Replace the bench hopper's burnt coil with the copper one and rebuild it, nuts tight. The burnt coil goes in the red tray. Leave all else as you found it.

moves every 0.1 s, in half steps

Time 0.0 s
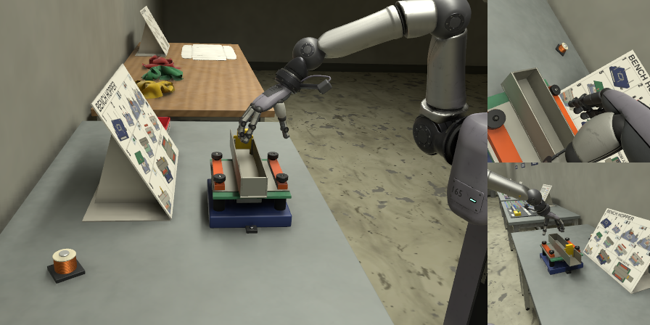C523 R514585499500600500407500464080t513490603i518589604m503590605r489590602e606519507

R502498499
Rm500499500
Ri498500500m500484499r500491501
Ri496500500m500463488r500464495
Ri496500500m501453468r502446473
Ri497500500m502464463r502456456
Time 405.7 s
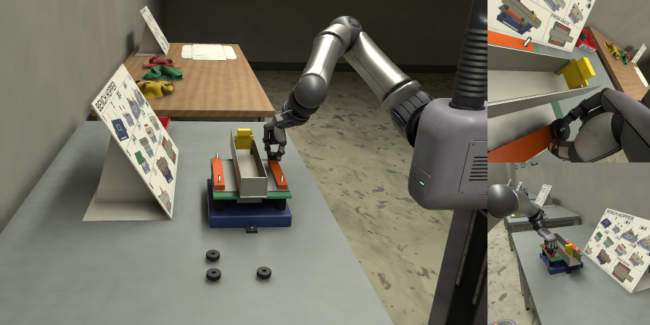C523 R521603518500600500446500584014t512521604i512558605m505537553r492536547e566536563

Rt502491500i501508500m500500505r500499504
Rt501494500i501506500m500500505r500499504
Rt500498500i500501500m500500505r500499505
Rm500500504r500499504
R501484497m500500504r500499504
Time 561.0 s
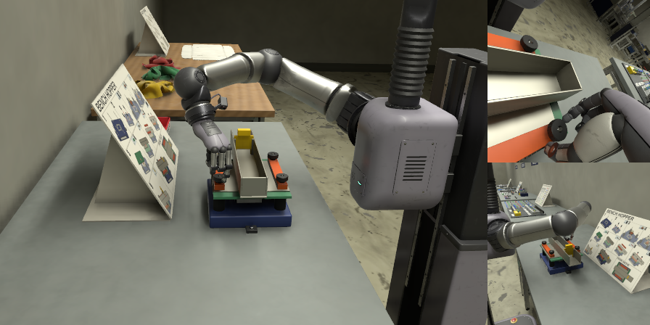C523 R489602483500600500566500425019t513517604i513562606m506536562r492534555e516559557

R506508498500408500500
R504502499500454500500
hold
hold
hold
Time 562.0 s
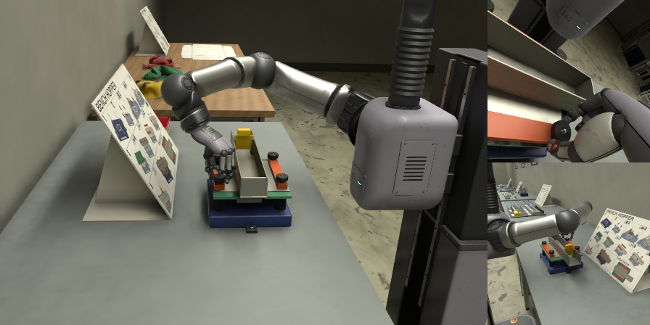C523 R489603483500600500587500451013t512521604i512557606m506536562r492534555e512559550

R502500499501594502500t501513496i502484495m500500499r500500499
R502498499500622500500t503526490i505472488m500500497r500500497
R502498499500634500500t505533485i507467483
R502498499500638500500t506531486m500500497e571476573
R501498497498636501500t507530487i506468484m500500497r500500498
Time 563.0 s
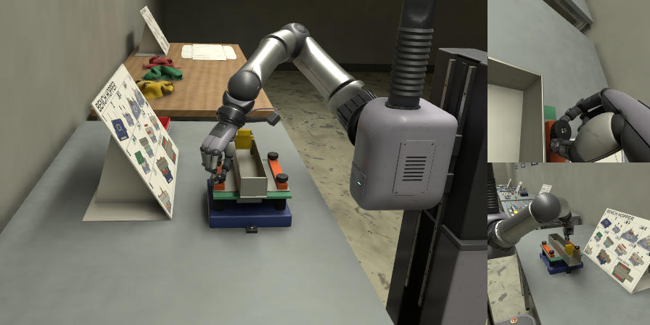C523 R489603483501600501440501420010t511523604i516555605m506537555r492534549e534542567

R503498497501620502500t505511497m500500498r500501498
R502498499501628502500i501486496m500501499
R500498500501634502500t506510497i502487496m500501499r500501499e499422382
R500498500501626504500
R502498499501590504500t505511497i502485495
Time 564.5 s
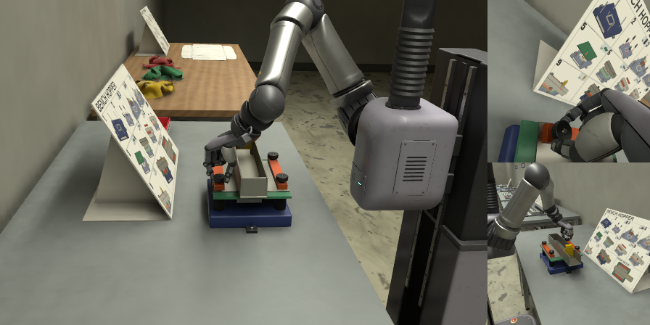C523 R489603483500600500417500555009t508524604i514554605m506538553r492536547e534521532

R503498501500592500500t512531485i505468484
R504498501502574499500t513526489i504473488
R504498501502546499500t513522492i502478491
Rt514519494i502481494
Rt513516495i502484495
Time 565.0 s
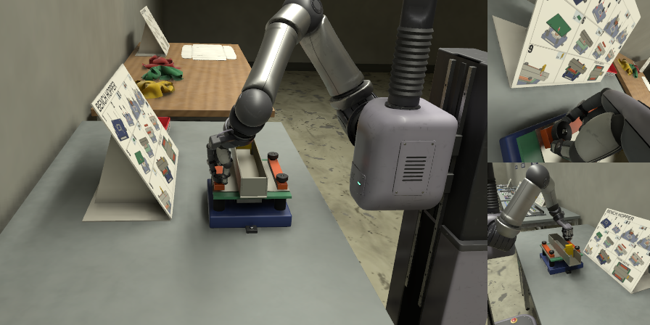C523 R489603483500600500444500583010t509523604i514555606m506538553r492536547e532521521

Rt512515496i501485496
Rt510514496i500485495
Rt507510498i501489497
Rt500503499i502497499
Rt498499500i502501500
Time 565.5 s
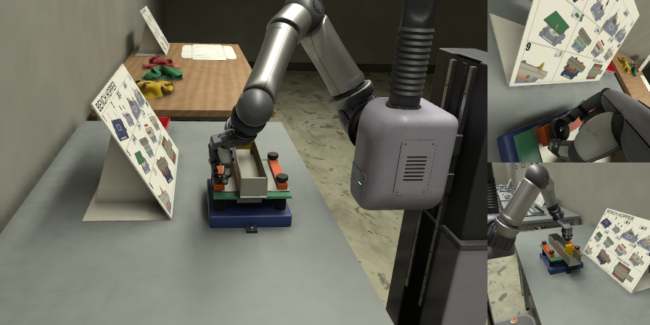C523 R490603484500600500445500583011t512522604i513555606m506538553r492536547e532521521

Rt498498500i501502500
Rt500497500i501503500
Rt500495500i500504500
Rt501491500i499510499m500499504r500499504
Rt502493500i499507499m500500505r500498505
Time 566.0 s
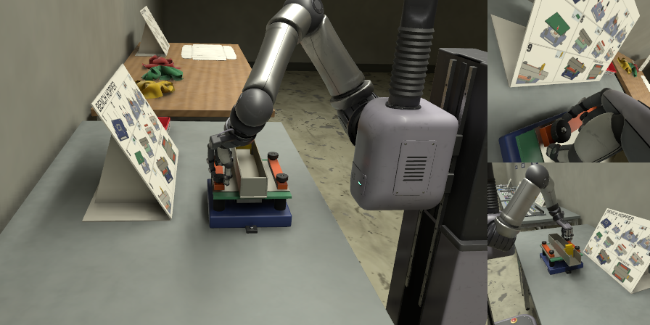C523 R489603483500600500445500583022t510515604i514564605m506537555r492535549e532521521

Rm499500506r500498506
Ri499500500m499500505r500499504
R502494499t501500500m500499504r500500503
R502474499r500500502e506496511
R502454499m500500502e515490518
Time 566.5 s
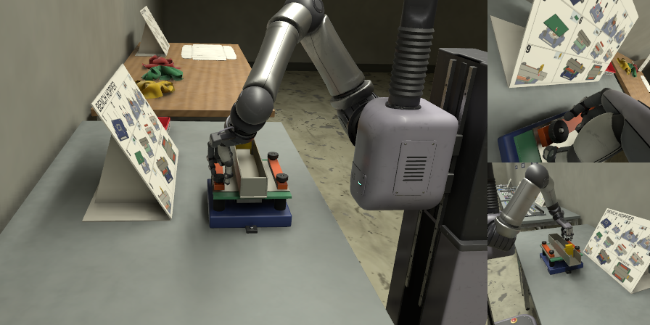C523 R490601483500600500445500583025t512513604i513565605m505536561r492534555e532521522

R509434503500498500500e524484528
R523426507500492500500e538478538
R550422517500480500500e550478561
R576424525500468500500e546490594
R595424534500458500500e534510621
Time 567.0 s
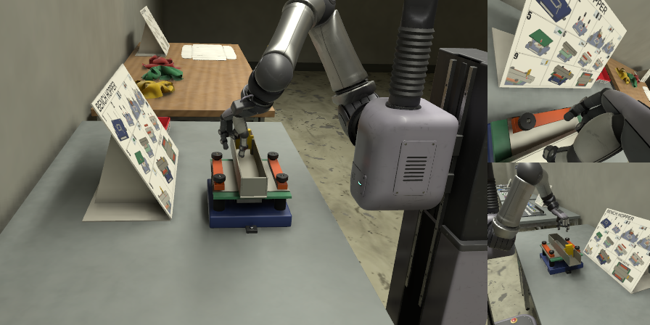C523 R498586486500600500435500576025t512513604i513565605m505537562r492534555e540517532

R601424538500456500500e523528627
R601426538500456500500e532530616
R594432536500458500500e533532599
R581444528502466499500e525530576
R560458522502474499500e517524551
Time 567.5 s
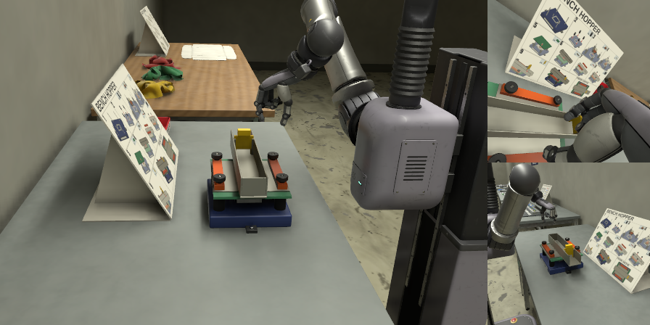C523 R518572494499600499415500553025t512513604i513565605m505537562r492534555e546523555

R534476512e509514528
hold
hold
hold
R501500497
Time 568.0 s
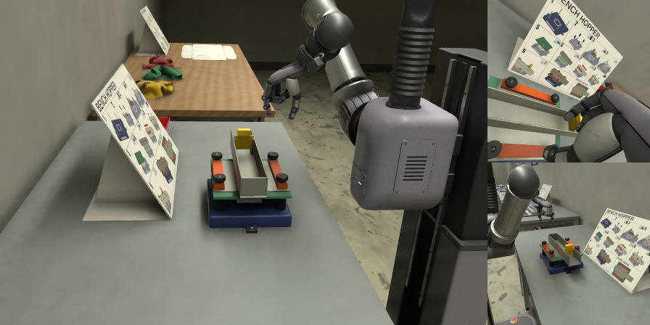C523 R521570495500600500413500550025t512513604i513565605m505537562r492534555e548524559

hold
hold
hold
hold
hold
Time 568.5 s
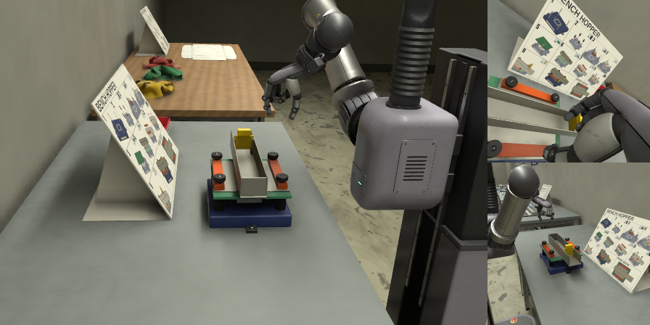C523 R521570495500600500413500550025t512513604i513565605m505537562r492534555e548524559

done
